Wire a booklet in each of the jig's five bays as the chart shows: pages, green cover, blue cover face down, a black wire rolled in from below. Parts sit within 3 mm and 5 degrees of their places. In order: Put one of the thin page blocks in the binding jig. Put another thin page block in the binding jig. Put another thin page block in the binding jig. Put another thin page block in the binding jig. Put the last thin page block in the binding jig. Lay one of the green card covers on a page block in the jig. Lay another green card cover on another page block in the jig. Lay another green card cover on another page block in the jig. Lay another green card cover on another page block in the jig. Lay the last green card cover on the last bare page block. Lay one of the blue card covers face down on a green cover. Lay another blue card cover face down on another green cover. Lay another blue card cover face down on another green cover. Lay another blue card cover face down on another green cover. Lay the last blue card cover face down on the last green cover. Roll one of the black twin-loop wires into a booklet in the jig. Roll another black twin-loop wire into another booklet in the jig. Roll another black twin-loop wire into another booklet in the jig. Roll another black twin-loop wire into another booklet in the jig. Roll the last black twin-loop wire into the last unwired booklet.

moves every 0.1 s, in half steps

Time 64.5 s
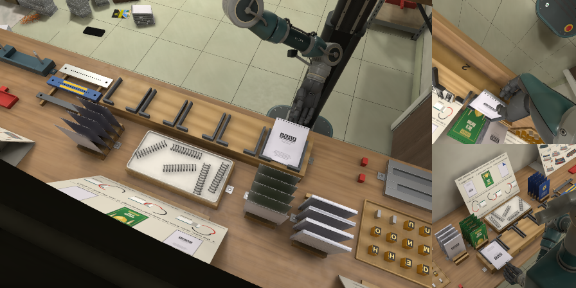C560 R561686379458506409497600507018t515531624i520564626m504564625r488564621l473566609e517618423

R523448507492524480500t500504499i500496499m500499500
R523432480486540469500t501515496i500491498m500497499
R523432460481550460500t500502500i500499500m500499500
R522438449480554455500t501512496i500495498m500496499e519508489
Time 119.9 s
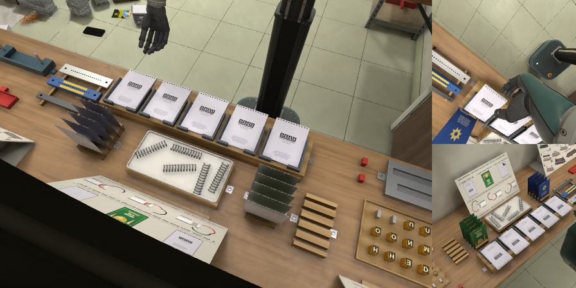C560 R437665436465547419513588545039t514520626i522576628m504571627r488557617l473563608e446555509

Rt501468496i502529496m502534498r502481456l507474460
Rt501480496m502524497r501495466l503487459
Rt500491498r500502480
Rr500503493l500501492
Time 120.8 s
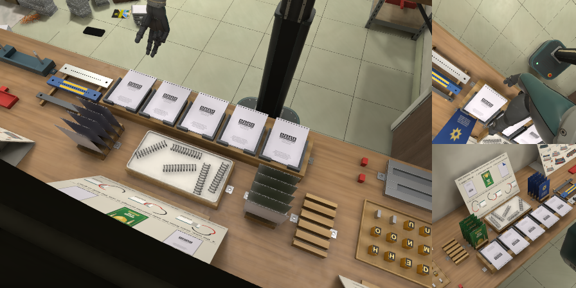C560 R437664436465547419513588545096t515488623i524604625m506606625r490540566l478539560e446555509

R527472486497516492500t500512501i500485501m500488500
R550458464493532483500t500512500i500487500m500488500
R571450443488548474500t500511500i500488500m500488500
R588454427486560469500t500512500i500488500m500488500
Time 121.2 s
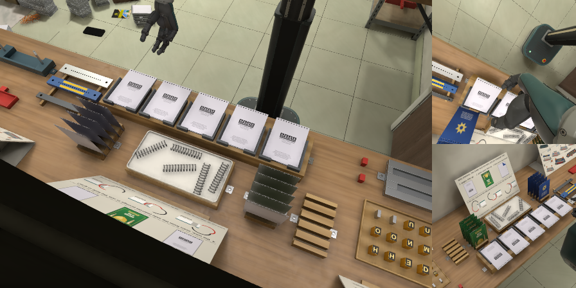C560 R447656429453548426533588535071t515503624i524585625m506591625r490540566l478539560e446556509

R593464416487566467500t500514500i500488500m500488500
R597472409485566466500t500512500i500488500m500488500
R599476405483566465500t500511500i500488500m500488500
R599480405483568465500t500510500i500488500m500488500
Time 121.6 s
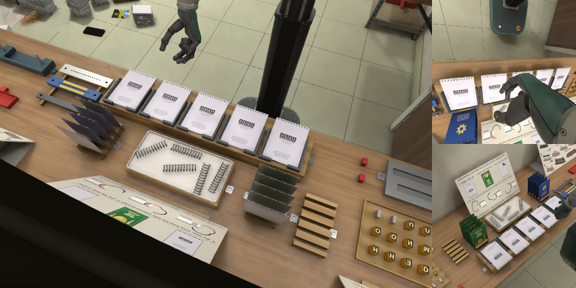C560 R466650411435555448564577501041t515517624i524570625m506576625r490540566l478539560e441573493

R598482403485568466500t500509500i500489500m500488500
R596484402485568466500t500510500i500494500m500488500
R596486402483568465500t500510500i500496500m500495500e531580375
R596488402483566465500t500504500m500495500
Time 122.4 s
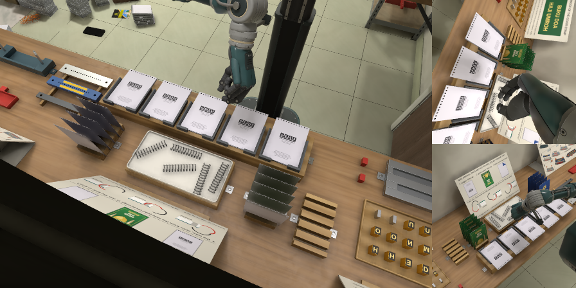C560 R506646369446584499552532421010t515534624i523558625m506560625r490540566l479539560e459608441

R583496405483566465500t500504499i500498499m500498499r500500499
R579500405483566465500t500507498i500497499m500496499r500500497l500501498
R574504405482568467500t500499501i500502501m500501501r500500501l501500501e591530439
R572506406481568466500i500503501m500502501e593522445
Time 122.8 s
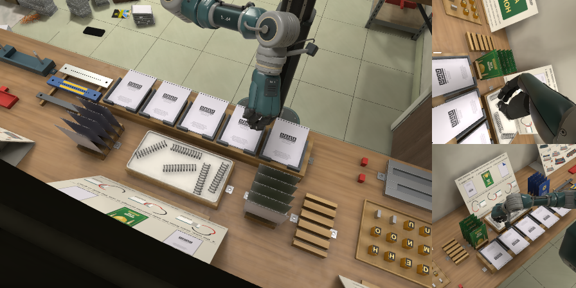C560 R524647348472596510511514402002t516539623i523556624m506557624r490540564l479539558e480616425

R565510405481564466500
R556520407483558470500
R544526412487550476500
R529524434490532484500
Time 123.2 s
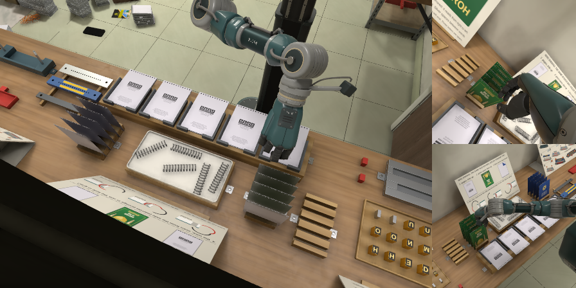C560 R536650330496600507474506404010t515534625i523559625m506559625r490540566l479539560e500619416

R515518460493516492500
R503510484
hold
R500500500
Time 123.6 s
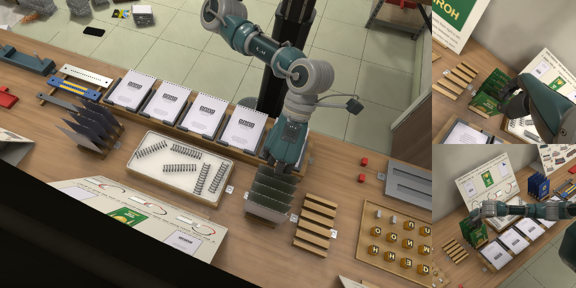C560 R539653322503600504463504407010t515534625i523559625m506559625r490540566l479539560e504618414

hold
hold
R502506501
R500514500500502500500
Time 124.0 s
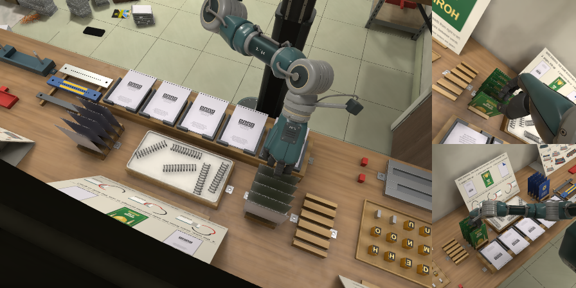C560 R539654322503600503463504407010t515534625i523559625m506559625r490540566l479539560e504619414

R500524500
R502532501499502502500
R504532506
R504524511
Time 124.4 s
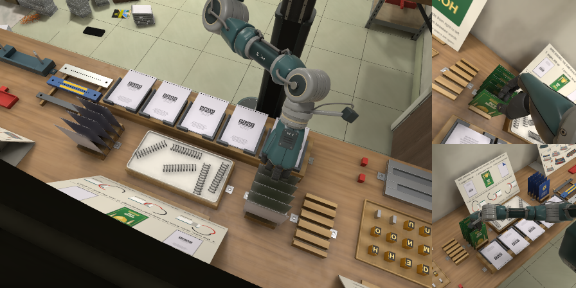C560 R539660322502600503462504408010t515534625i523559625m506559625r490540566l479539560e505620415

R504516511
R505510509
hold
hold
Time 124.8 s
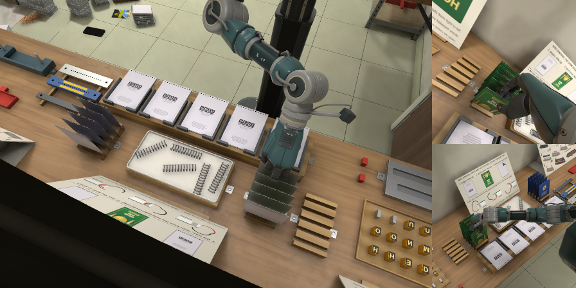C560 R540663323502600503462504408010t515534625i523559625m506559625r490540566l479539560e505622416

Rt500504500i500498500m500498500
Rt500506500i500496500m500495500
Rt500506500i500495500
Rt500506500i500495500m500495500
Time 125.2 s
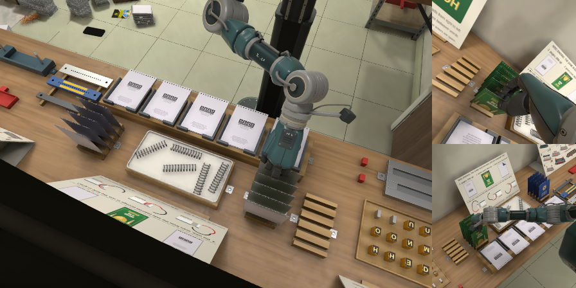C560 R540663323502600503462504408000t515540625i523555625m506555625r490540566l479539560e505622416

Ri500495500m500495500
Rt500504498i500499499m500499499l500500499
Rt500509496i499497498m500498498r500500498l500500498
Rt501514494i499496497m500496497r500500497l500500497
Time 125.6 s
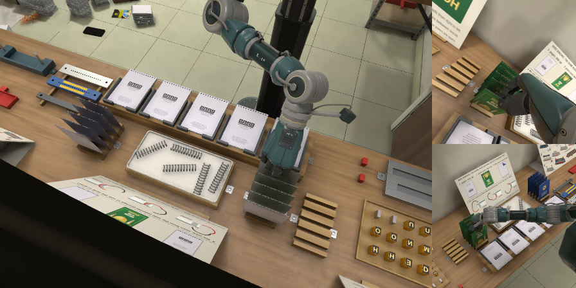C560 R540663323502600503462504408000t515541624i524554625m506554625r490540566l479539559e505622416

Ri499495498r500500497l501500497
Rr500500497
R504490502t501511496m499494497r500500497l501501497
R504474502i498494498r500500497
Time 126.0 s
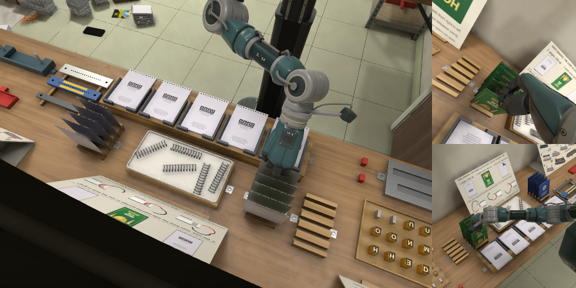C560 R540662324502600503462504408000t515542624i524554625m506554625r490540562l479539556e505622416

R503450504r500500497l500500498e488484488
R504430511501498503500r500501497l500500498
R509420522505490509500
R518422533507478517500
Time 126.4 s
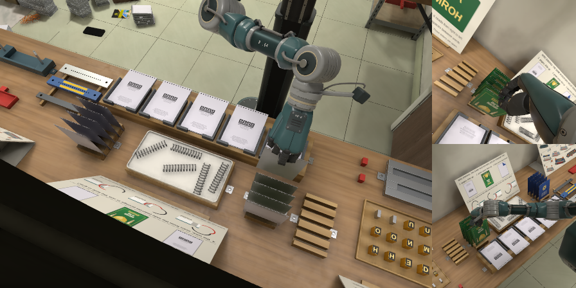C560 R541646327497600505467504406000t515542624i523554625m506553625r490541558l479540553e503618414

R524444543511466528500m500495498r500501498l500501498
R527470546514456536500
R527486546516452541500
R525496545518450542500r499501499l500501499
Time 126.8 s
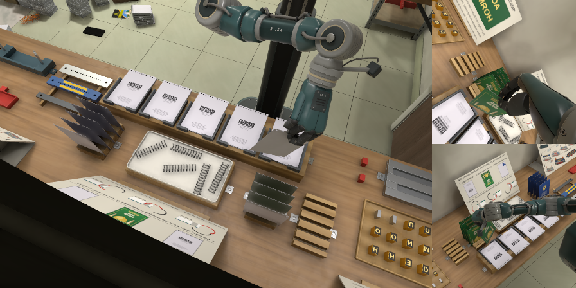C560 R545640336468594509498509400000t515542624i523554625m506553625r490542556l478541551e501613410

R524502547518450542500e495476482
R526506548517450539500
R524510547517450539500
R524514547517450539500
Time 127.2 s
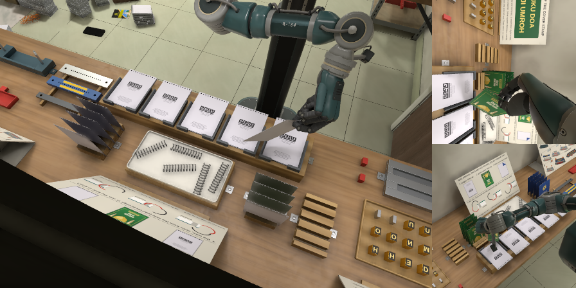C560 R549641346439579502530526408000t515542624i523554625m506553625r490542556l478541551e501609407

R523516549516450541500
R523518549516450541500
R523520549516452541500
R521524548517452539500
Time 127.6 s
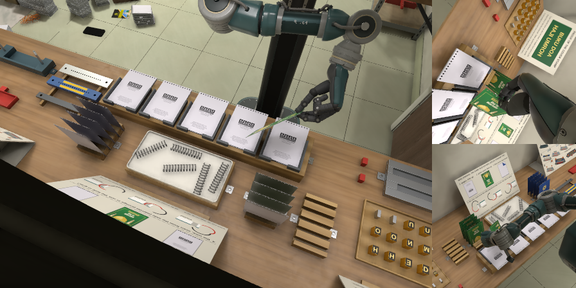C560 R553645356420557483550548428000t515542624i523554625m506553625r490542556l478541551e502607405

R519526549519450540500
R517528548518450542500e512510503
R516530545516452541500e515536520
R516532545517452539500e513550533
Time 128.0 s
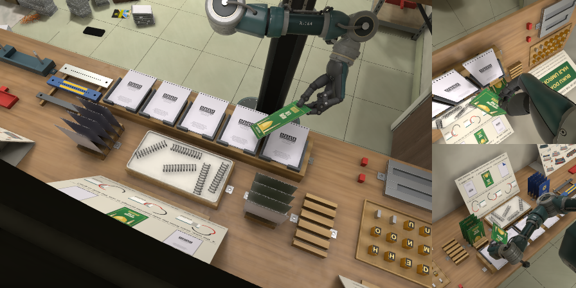C560 R556650363416538461554569452000t515542624i523554625m506553625r490542556l478541551e505609406

R514534544517450539500e509550537
R512536544516450541500e505544536
R511540541516450541500e503524521
R510544540516450541500e499506506
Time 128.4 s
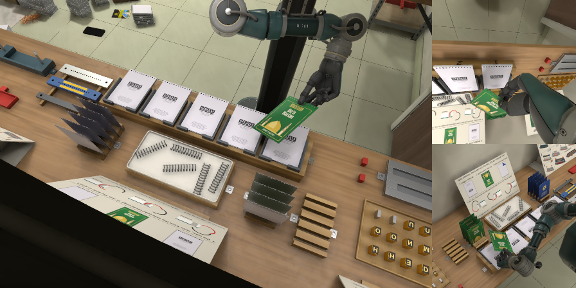C560 R559658372430518431540590484000t515542624i523554625m506553625r490542556l478541551e506618412

R508548535516450541500e497512512
R505552531517450539500e497512512
R503560526516454536500
R502564519513460533500e500508509
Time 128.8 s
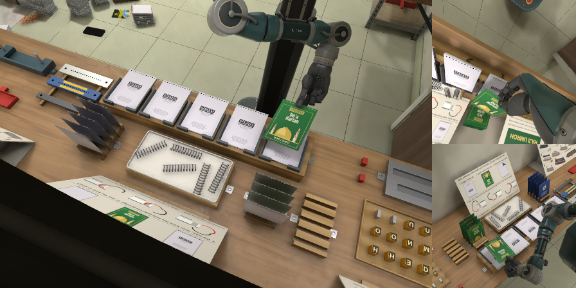C560 R561670378454511412514599505000t515542624i523554625m506553625r490542556l478541551e506620414

R502556510509474522500e498520523
R501540507506486512500e495524529
R501520503e496516518
hold
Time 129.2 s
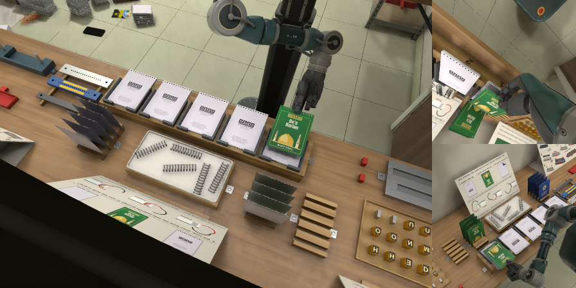C560 R561677378462510408505599509000t515542624i523554625m506553625r490542556l478541551e506624419

R502500501500500500500
hold
hold
R500504500
R501510498497500501500
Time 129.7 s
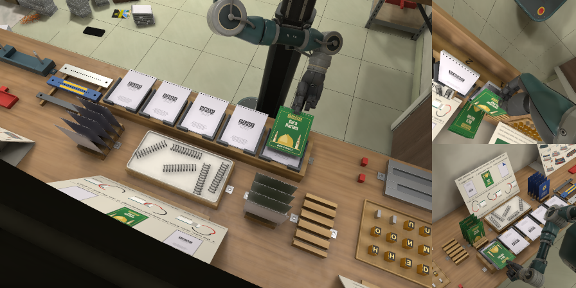C560 R561678378462510408505599509000t515542624i523554625m506553625r490542556l478541551e506624419

R502520496496500500500e505514518
R504528497496500500500e506524529
R501528498495500502500e508520524
R502524501495500502500
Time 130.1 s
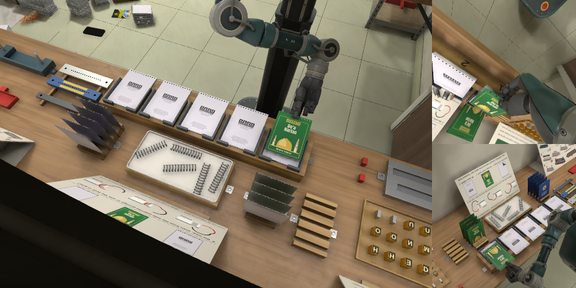C560 R561683377462507408504600506000t515542624i523554625m506553625r490542556l478541551e507628423

R502518501
R502512501497500501500t501508498i499496499m500496498r500501500
Rt500503499i500499499m500498499
Rt500499500i500501500m500501500r500499500
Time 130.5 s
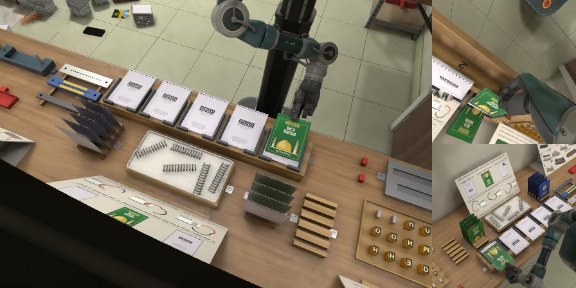C560 R561686377462504408503600504000t515542624i523554625m506553625r490543556l478541551e508629424

Ri500501500m500502500r500499500
R502500501t500498500i500502500m500502500
Rt500498500i500503500m500503500
Rt500496500i500504500m500504500
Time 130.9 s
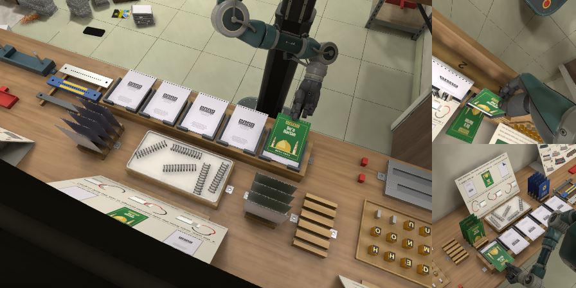C560 R561686377462505408503600504003t515539624i523557625m506557625r490542556l478541551e508629424

Rt500496500r500499502l500499502
Rt500496500r500499503l501498505
Rt500497500r500499507l500499504
R501500503r500499506
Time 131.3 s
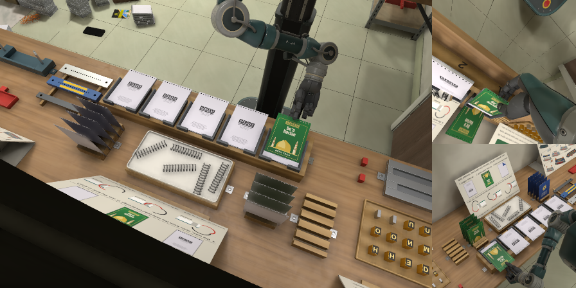C560 R561686377462505408503600504009t515535624i523559625m506559625r490541560l478540554e508629424

R505500509l500500502
R507500517502500501500r500500502e501514516
R511498523508500497500r500500502e496518527
R510494525519500493500r500500502l501500502e489510519
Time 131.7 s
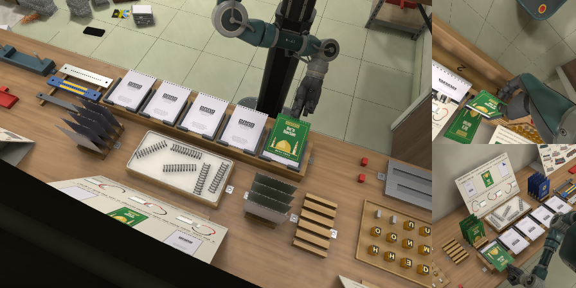C560 R562686380462508408504600506010t515534624i523559625m506559625r490540564l478540556e508631427

R505486513537500487500r500500502
R499480497555500482500
R493478481556500480500l500500502
R491482472548500483500
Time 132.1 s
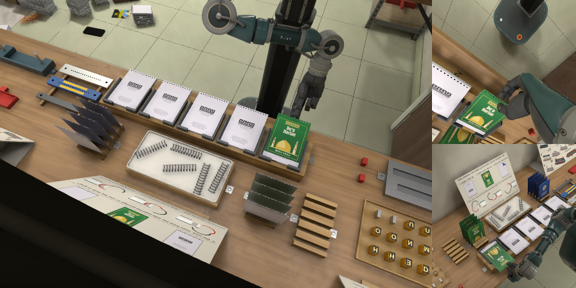C560 R562683380466547419518588543010t515534624i523559625m506559625r490540566l479540559e502628426

R491490469533500487500
R491496469520500492500
R492498479
R495498487502500501500
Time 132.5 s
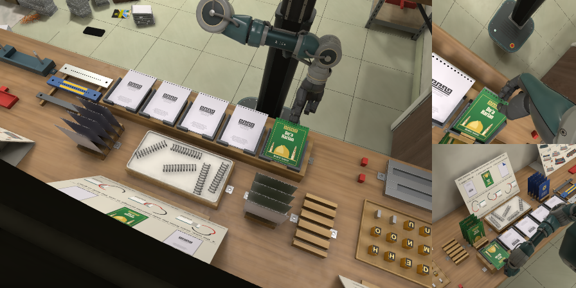C560 R560683375469559426522581555010t515534624i523559625m506560625r490540566l478540559e499625423

hold
hold
hold
R501500498
R503498504m500499501
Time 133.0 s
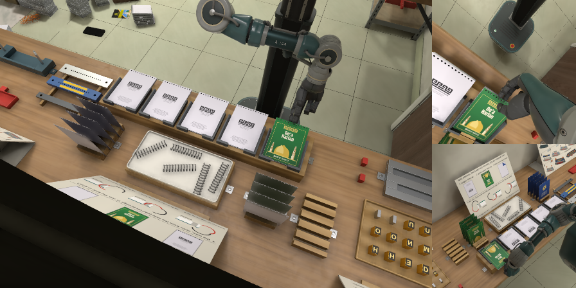C560 R560682375469559426522580555011t515534624i523559625m507561625r490540566l478540559e499625422

R506486512498504499500
R509468518497510496500t500501500m500499500
R508446511494524488500t500500501
R504432495493542483500t500500501
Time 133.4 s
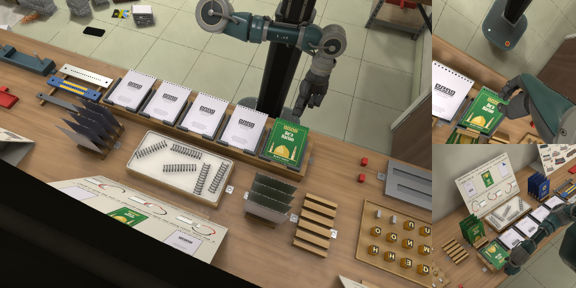C560 R561674377463559429534580549010t515534625i523559625m507560625r490540566l478540559e499625423

R499434479490556475500t500499500
R495442469487566472500
R490452460488570470500
R492458456486570469500
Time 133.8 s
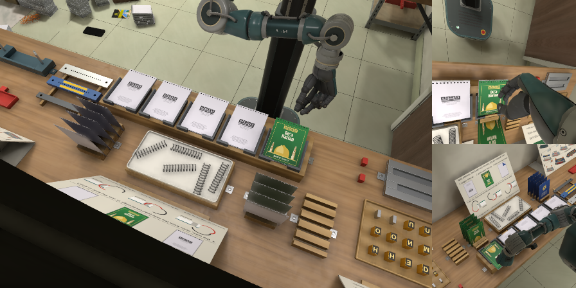C560 R558662370445564447568572517011t515534624i523559625m507560625r490540566l478540559e500627425

R488462455486568469500
R488466452486568469500
R485468448486570469500
R483472448486570469500
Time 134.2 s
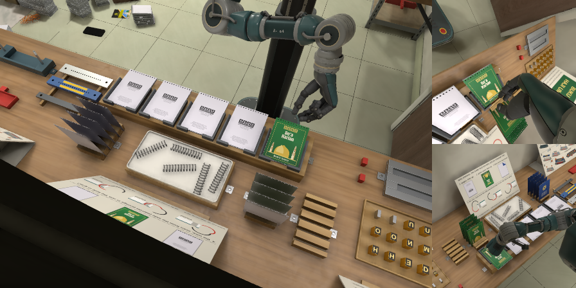C560 R555655360440574471579553470011t515534624i523559625m507560625r490540566l478540559e504629426

R481474447486568469500
R479478446488568470500
R480480444488568470500
R478482443485570471500e511492485
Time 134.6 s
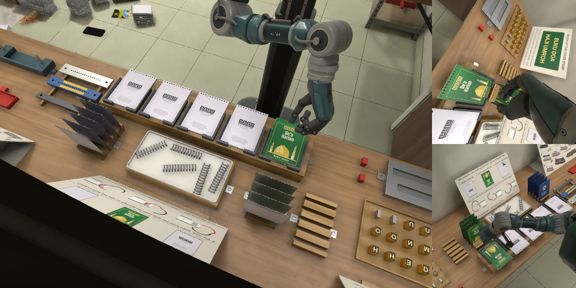C560 R551651350448585491566534433011t515534624i523559625m507560625r490540566l478540559e510630426

R478486445485570471500e490480475
R475488441485568471500e479474470
R473490441486568469500e488478474
R473494441486570469500e493478477
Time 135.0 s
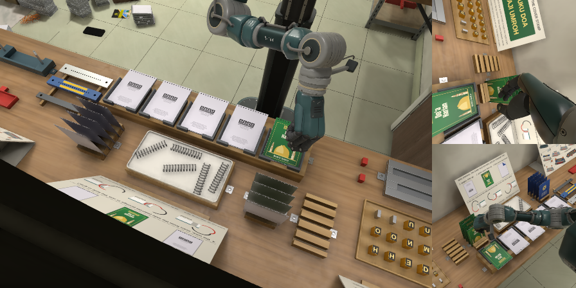C560 R545649336471596506522513403011t515534624i523559625m507560625r490540566l478540559e508626420

R476500440486570469500e491474473
R474504439486568469500e488470470
R471514435487562472500e487466467
R471522435489554477500e488462465
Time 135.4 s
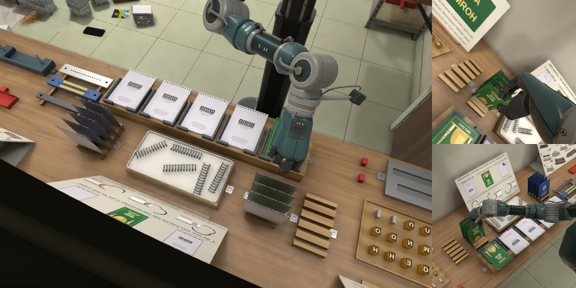C560 R540651322496600505475504403011t515534624i523559625m507560625r490540566l478540559e506619414

R476522449493536483500e490464471
R487516467495520491500e492472479
R494508484e497484488
hold
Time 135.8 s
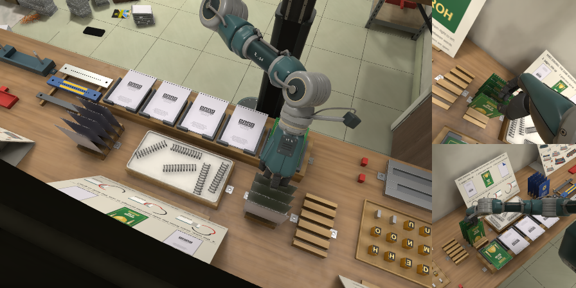C560 R537655315502600503462503407011t515534624i523559625m507560625r490540566l478540559e504614409

hold
hold
R501506503
R501512503
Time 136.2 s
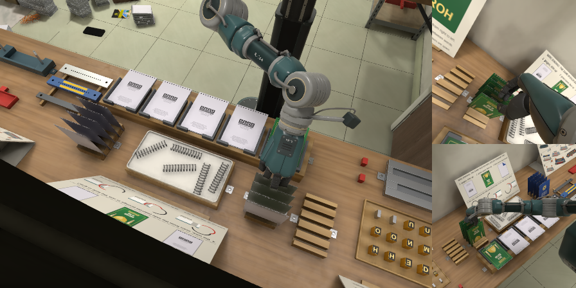C560 R537655315502600503463503407011t515534624i523559625m507560625r490540566l478540559e504614409

R502520505500502500500
R501528507
R504528511
R505522513
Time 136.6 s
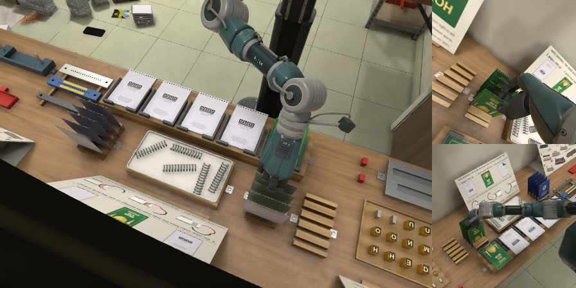C560 R537661316502600503462503408011t515534624i523559625m507560625r490540566l478540559e505616411

R504514511
R503510508
hold
hold
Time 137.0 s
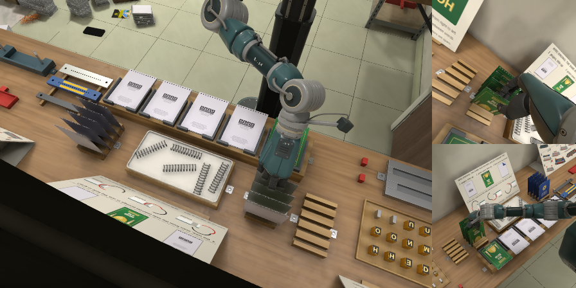C560 R537663317502600503462503408011t515534624i523559625m507560625r490540566l478540559e505617412

Rt500503500i501498500m500497500
Rt500505500i501496500m500495500
Rt500505500i500495500m500495500
Rt500505500i500495500m500494500
Rt500505500i500495500m500495500
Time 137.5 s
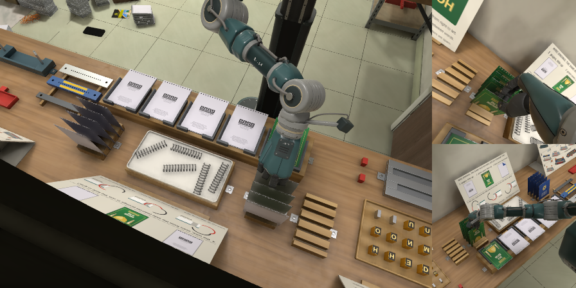C560 R537663317502600503462503408000t515539624i524555625m507554626r490540566l478540559e505617412

Rt500502500i500498500m500499500
Rt501505498i499498499m499498498r500500499l500500499
Rt501510496i498497498m499496497r500500497l500500498
Rt501513495i498495498m499494497l501500497
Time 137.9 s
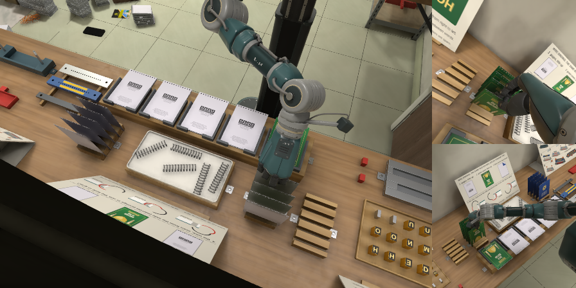C560 R537663317502600503462503408000t515541624i523553625m506553625r490540565l478540559e504617412

Rt501511496i499495498r500500497
Rt501511496i499494498m500494497r500500497l501501498
Rr500500497l501500498
Rr500500497l500500498
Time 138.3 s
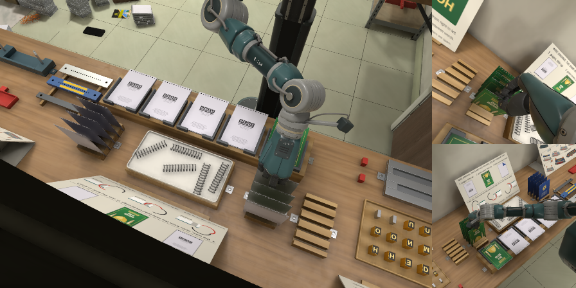C560 R537663317502600503462503408000t515541624i523552625m506552625r490540561l479540555e505617412

Rr500500497l500500498
R501488503
R503474504r500501497l500501498
R504450506
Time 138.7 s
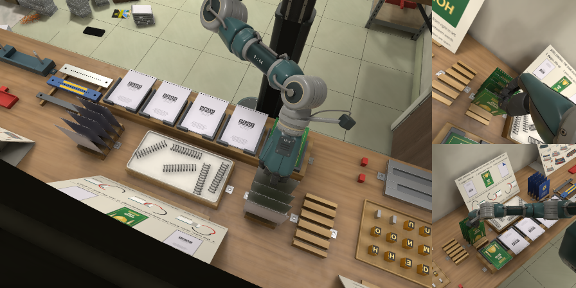C560 R537659318502600502462503408000t515541624i523552625m507552625r490540558l479541553e504617412

R506430512501498503500
R509420528505490509500r500501499l500501498e480476486
R512424545507480517500
R513446557511466528500
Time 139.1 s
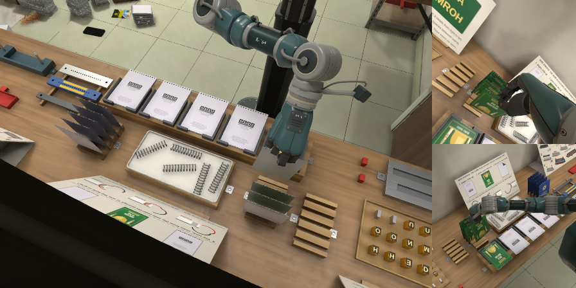C560 R539643325493600505472503404000t515541624i523552625m507552625r490541557l478542551e500613410

R514468564516456536500r499502499
R512486563518452542500
R511494561518450542500
R508502562518448542500
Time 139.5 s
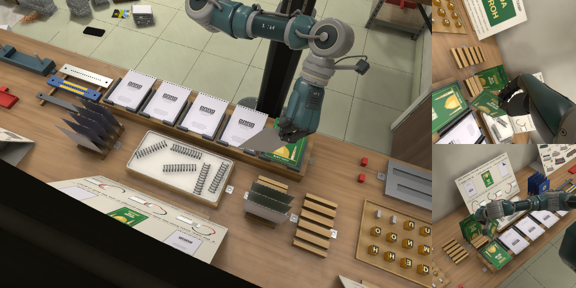C560 R540640337465593509501510401000t515541624i523552625m507552625r490543556l478542551e495610409

R506506563518450542500
R504512562519450540500e477482498
R504514562517450539500
R501516563516450541500
